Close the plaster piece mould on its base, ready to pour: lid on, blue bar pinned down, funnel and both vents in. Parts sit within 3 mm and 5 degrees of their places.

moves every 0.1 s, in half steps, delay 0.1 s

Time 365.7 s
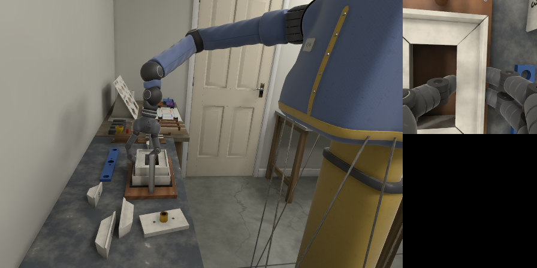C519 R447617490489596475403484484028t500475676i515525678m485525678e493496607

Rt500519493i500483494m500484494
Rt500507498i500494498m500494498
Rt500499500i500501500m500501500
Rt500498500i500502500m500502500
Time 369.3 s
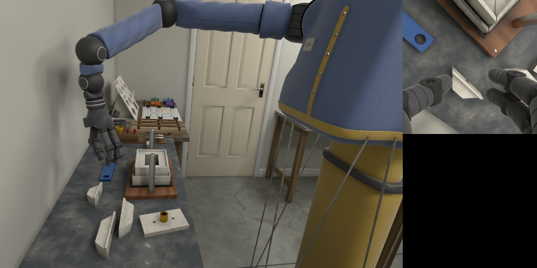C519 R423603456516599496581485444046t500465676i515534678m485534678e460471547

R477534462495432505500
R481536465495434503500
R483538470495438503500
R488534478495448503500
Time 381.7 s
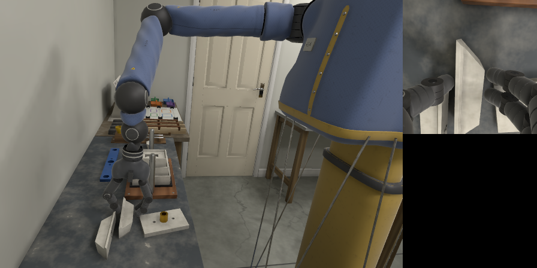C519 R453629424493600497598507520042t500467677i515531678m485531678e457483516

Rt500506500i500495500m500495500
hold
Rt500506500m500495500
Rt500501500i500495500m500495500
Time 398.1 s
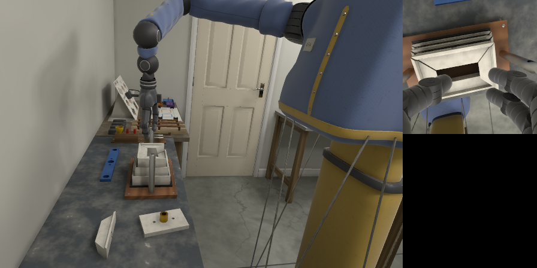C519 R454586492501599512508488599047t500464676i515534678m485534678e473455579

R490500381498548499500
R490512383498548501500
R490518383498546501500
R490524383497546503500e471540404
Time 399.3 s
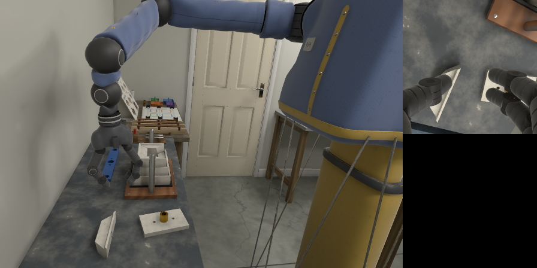C519 R446604418508600504588491546047t500464676i515534678m485534678e457473515

R493556409498540506500
R496552428498534506500
R497544451497526503500
R499534475
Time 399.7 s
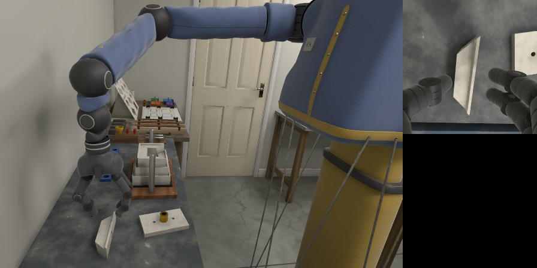C519 R444616400508600502598492520047t500464676i515534678m485534678e458486498

R498522491
R501510498499500502500
hold
hold
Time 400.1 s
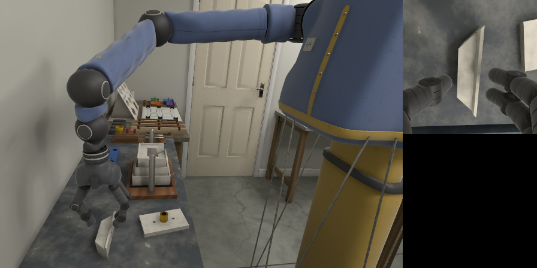C519 R444620398507600501598493516047t500464676i515534678m485534678e459491495

R504506499
R504520499499500502500
R504534499
R502540501
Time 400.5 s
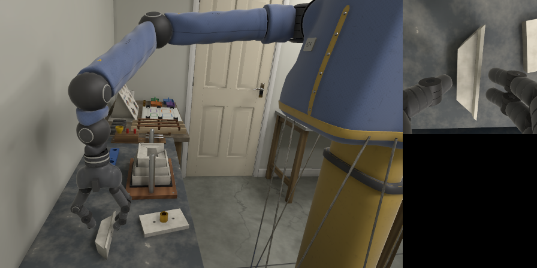C519 R444623398506600500598494516047t500464676i515534678m485534678e460492495

R502536499
R502524499
R502510499
hold
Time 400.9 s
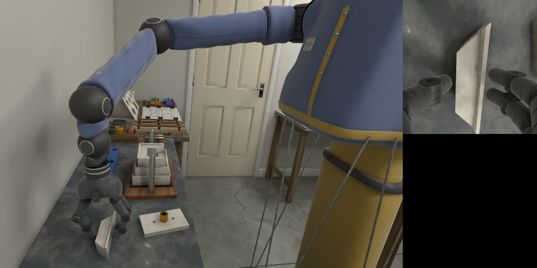C519 R444630398506600500598494516047t500464676i515534678m485534678e461497493

hold
hold
hold
Rt500505500i500495500m500495500
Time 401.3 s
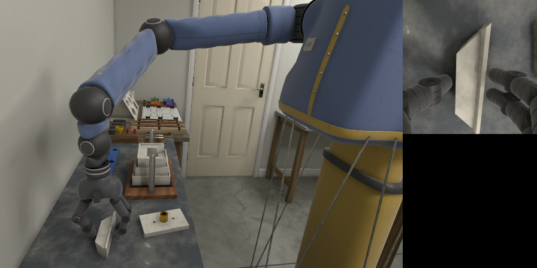C519 R444630398506600500598494516047t500464676i515534678m485534678e461498493

hold
Rm500495500
Rt500505500i500495500m500495500
Ri500495500m500495500
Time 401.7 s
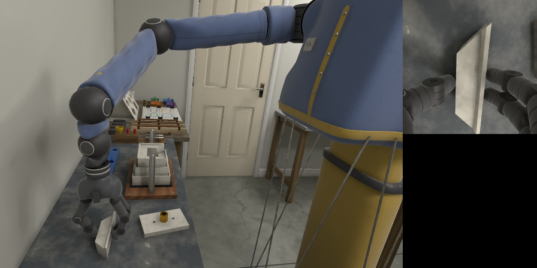C519 R444630398506600500598494516036t500470676i515529678m485528678e461498493

Rt500504500m500495500
Rt500499500i500499500m500499500
Rt500509497i500493498m500493498
Rt500519493i500486495m500485495
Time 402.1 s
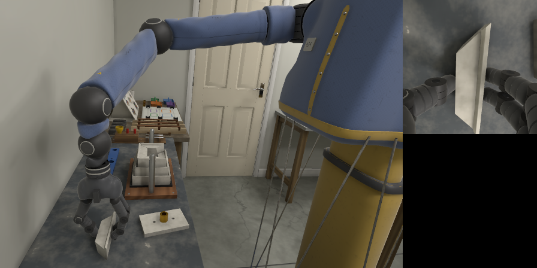C519 R444630398506600500598494516032t500471677i515526678m485526679e461498493

Rt500527489i500480493m500479492
R502490499
R502480499i500480493m500479492e498488493
R503462503e495474503
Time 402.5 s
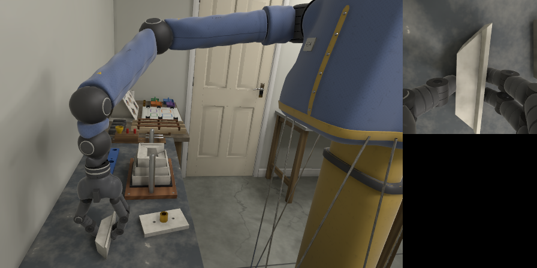C519 R444629398506600500598494516028t500475675i515525677m485525678e461497494

R506442510
R509424527
R515412548
R518410569e487438575
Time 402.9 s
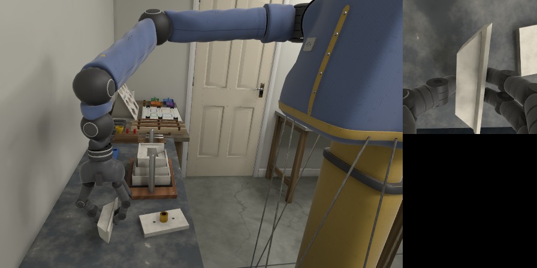C519 R445617402506600500599494516028t500474675i515525677m485525678e459490498

R521416581501498498500
R523424586
R526432591
R526436593
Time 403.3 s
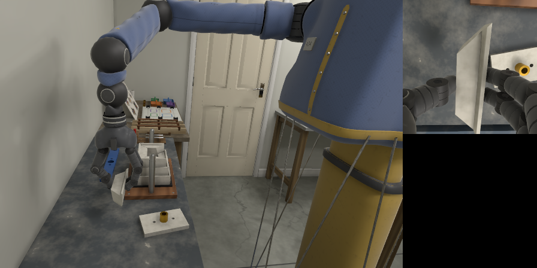C519 R449600419505600500598495517028t500475675i515525677m485525678e457477517

R526440597502498499500e508424588
R526444599e513424585
R527446601e519448595
R529452604e524452598
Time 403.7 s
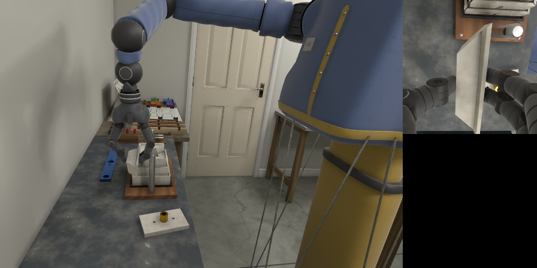C519 R454589440505600500598495518028t500475675i515525677m485525678e459464537

R528454606e530434592
R528460606e535448597
R530468608501498498500e540472609
R529478610e544488610
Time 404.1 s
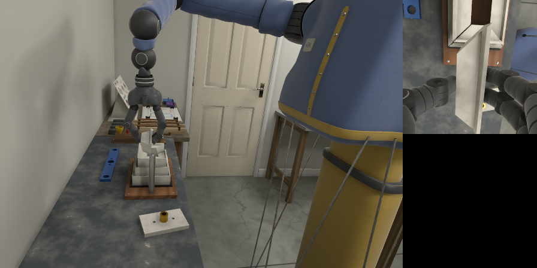C519 R460580463505600500598495518028t500475675i515525677m485525678e465453558

R528490612e547498607
R527510603
R524532590
R519552566502500499500
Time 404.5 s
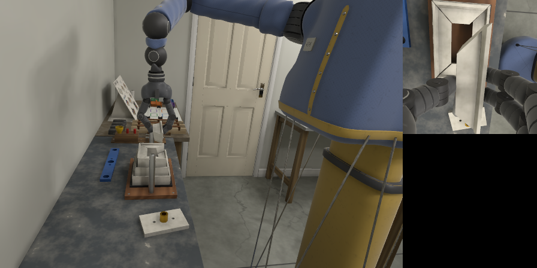C519 R466582488506600500598495519028t500475675i515525677m485525678e477453585

R513562541e513554535
R507558519
R505540505
R504518499
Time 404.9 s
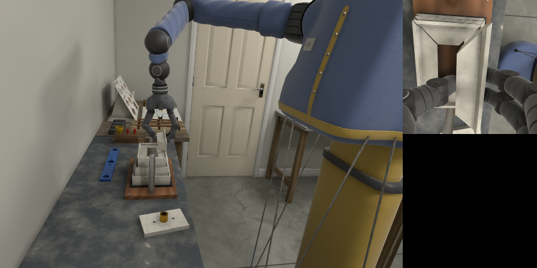C519 R467593494506600501598494519028t500475675i515525677m485525678e478461589

R504504499
hold
R502496499
hold
